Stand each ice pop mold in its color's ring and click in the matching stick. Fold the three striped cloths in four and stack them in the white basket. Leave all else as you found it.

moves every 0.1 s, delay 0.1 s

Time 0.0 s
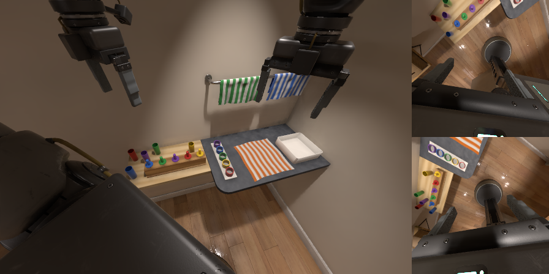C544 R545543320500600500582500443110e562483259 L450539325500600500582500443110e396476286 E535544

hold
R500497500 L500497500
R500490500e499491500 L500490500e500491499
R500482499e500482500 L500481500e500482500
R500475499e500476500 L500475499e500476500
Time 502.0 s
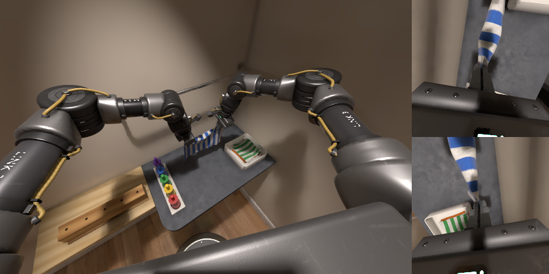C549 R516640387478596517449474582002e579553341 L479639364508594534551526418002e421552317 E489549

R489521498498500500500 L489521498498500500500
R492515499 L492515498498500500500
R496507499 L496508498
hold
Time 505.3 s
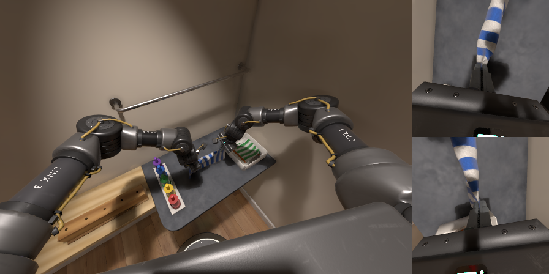C549 R522667369476595518450472582002e589571337 L485667346506593536551529419002e426573315 E489549

R510515484502500501500 L510515484
R510515485502500501500 L510516484502500501500
R509515484501500501500 L510515485
R509516485501500501500 L510515484502500501500
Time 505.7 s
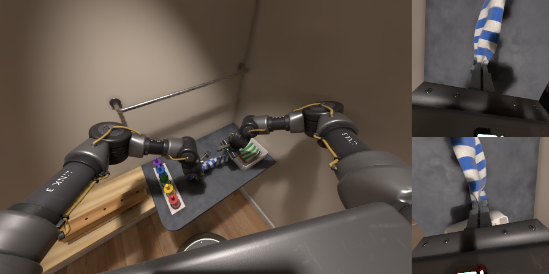C549 R526673363475595520450469581002e594575334 L489673340505592539550531419002e430579314 E489549

R509515486502500501500 L509516485
R509517485502500501500 L509517485501500501500
R509517486 L508517486501500501500e514512495
R509518486501500501500 L508517486
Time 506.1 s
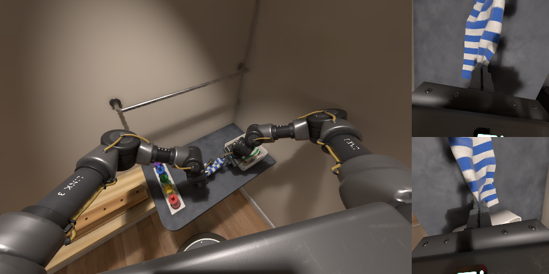C549 R530680357474594523450467580002e599580331 L493679334504591540550533420002e435585312 E489549

R508517486501500501500 L509517486501500501500
R509517486 L508518486501500501500
R508516486501500501500 L509516486
R507513488 L507513488501500500500
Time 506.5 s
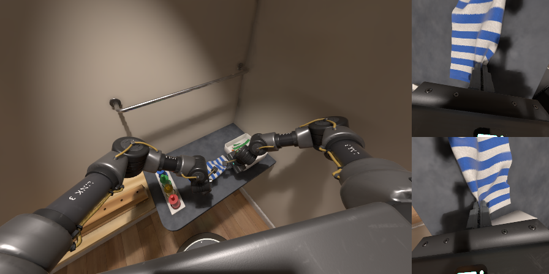C549 R533687352473593524451466580002e603585327 L496687329503591542549535420002e440590309 E489549

R505508491 L505509491e504512494
R503504495 L503504495e501508496
hold
hold
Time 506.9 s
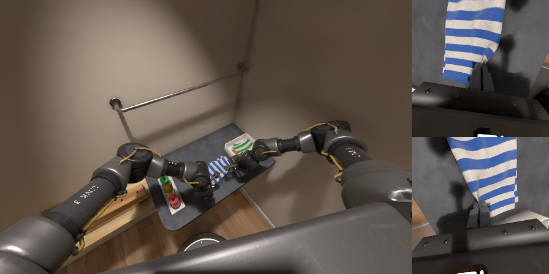C549 R535690349472593524451465580002e605587325 L498690326502591542550536421002e442595307 E489549

hold
R500500500500500500516 L500500500500500500516
hold
hold
hold
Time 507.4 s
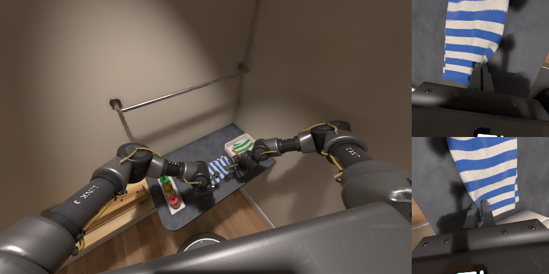C549 R535690349472593524451465580018e605587324 L498690326502591542549536421005e442595307 E489549

hold
hold
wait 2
R500495499 L500497499
R501486497501499500500 L501493498
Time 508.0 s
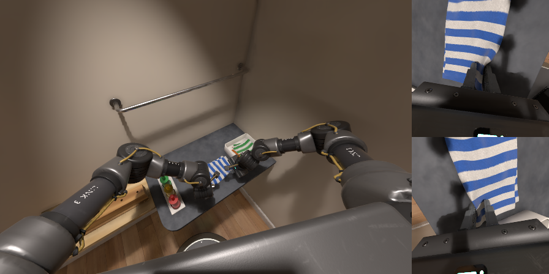C549 R535690349472593524451465580018e605587324 L498690326502591542549536421018e442595307 E489549

R502476497500501500505e508484503 L501487498
R501470497498505501500e508480504 L502481497500501501500
R499467499496508502506e505479505 L502478497500501500505
R497467501494510503500 L501477498
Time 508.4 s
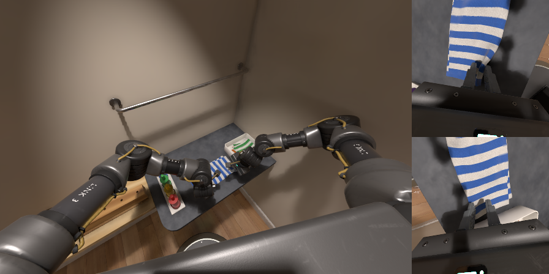C549 R536680348472593524454465582024e608582325 L499684325502591542549536420018e442593308 E489549

R496471502493512503504 L499477501499500498500
R494476503493513503500 L498477502499500497500
R493484502493513503504 L497478504498501497500
R492490502494513503500 L496479505498501497500
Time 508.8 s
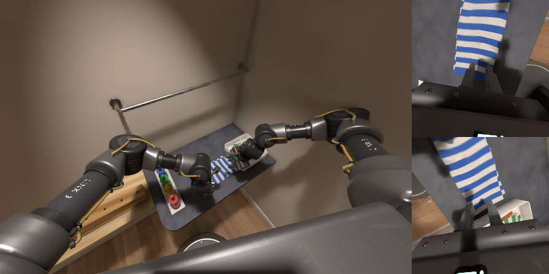C549 R534669348472594520470471591032e609575327 L498675325506591541550533420023e439588310 E489549

R492495502495514503503 L494480506499501497505
R492496503495514503500 L493481507500501496500
R492497502495514503504 L492482509501501496507e480485505
R491496502496513504500 L490482511501501495500
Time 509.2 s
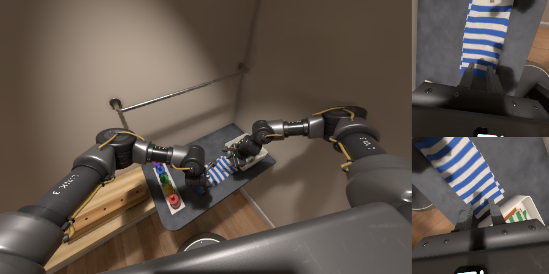C549 R531667349472594519489477597039e607575328 L496667328511591540550530419030e433583312 E489549

R492497502496513503504 L488484511501501495500
R492497502495514503500 L488484512501501495500
R491496502495514503504 L488485512501502495505
R492496502495514504500e494498503 L488484512501502495500
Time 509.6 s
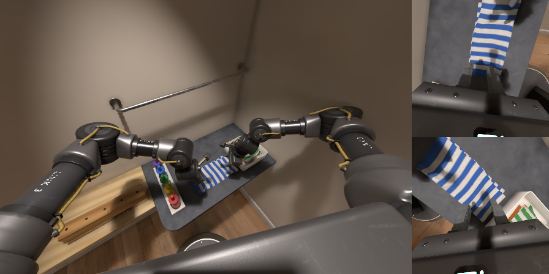C549 R528665350471594518509484598047e605576329 L492660332517590541550528418035e423578313 E489549

R492497501496513503503 L488484512501501495500
R492498501496514503500 L488484512502501495500
R491500500497514503503 L488485513502501495504
R491502500498514503500 L486486513501502495500
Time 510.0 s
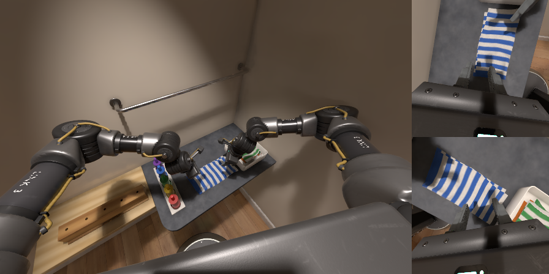C549 R524665351470594519528490595053e602576330 L487654337524587543551526418039e412575312 E489549

R490503499499514503500 L486487513501502495503
R490504498499515502500 L486489513502502494500
R490504498499515502505 L485491514502501493500
R491504499499514502500 L484492514501501493500
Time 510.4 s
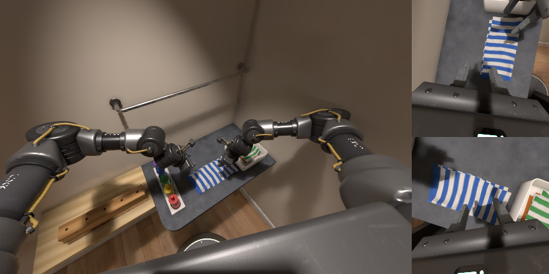C549 R520666350471593523547493588058e599579331 L481649342531584543551524417042e400573309 E489549

R491504498499514503500 L484492514501501493504
R491505498499515503500 L484493514502502493500e473500486
R491504498499515503505 L484493514502502492503e474500485
R491504498498514502500 L484493515502502492500
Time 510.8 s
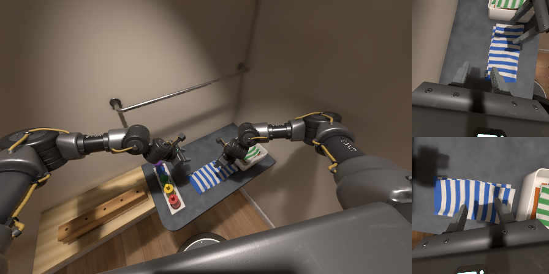C549 R517668350473592527564496577063e596582331 L475646348540580544551521417049e389573304 E489549

R492503499499513502500 L486494513502501493500
R493503499499510502500 L489496510502501495500
R496502499500506501500 L493497506
L497498503500500499500
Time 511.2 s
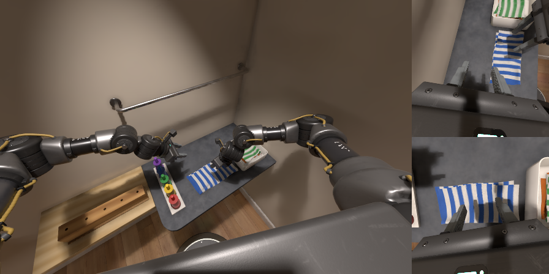C549 R514669350475592530576500565063e592585332 L470644353547576545551518416049e382574299 E489549

hold
hold
hold
R498505499500501500500e497500501 L500500499
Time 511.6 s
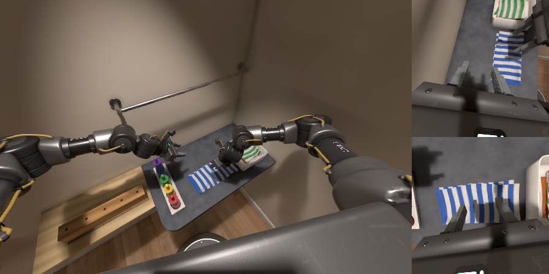C549 R514669349475592530576500564063e591586332 L470644354548575545551518416049e381574298 E489549

R496511499500502500500
R494518499500503501500
R494523498500503501500
R493526497501503501500
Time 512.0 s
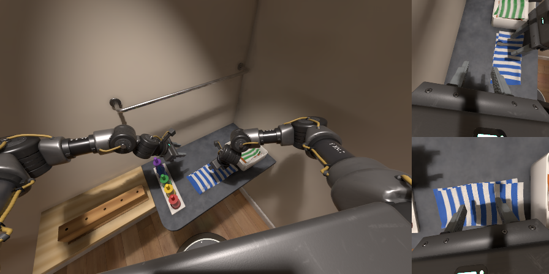C549 R512674349475592531578500562063e589588331 L470644353548575545552518416049e381574298 E489549

R493526497501503500500
R494525498501503500500 L500500500
R495524499
R497520499e496510496
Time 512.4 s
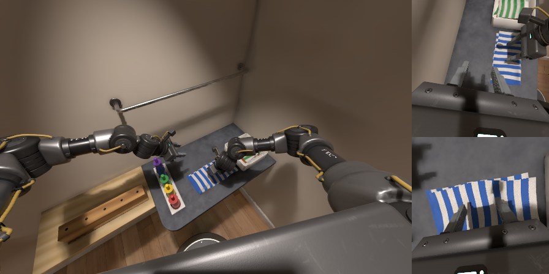C549 R510685348477592532581500559063e586595329 L470644353548575545552518416049e381574298 E489549

R499514500e498505498
R501507500
hold
hold
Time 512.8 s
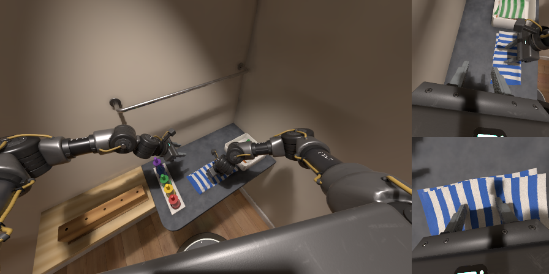C549 R509690348477592533581500559063e584599327 L470644353548575545552518416049e381574298 E489549

R500500500
R500501500
R500502500
R500503500
R500504500
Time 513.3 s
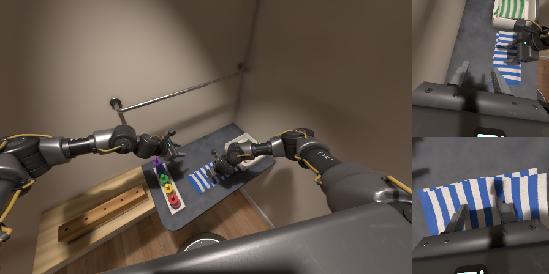C549 R509690348476591533581500559063e584599327 L470644353548575545552518416049e381574298 E489549

R500504499
R500503499
R500503500
R500504500
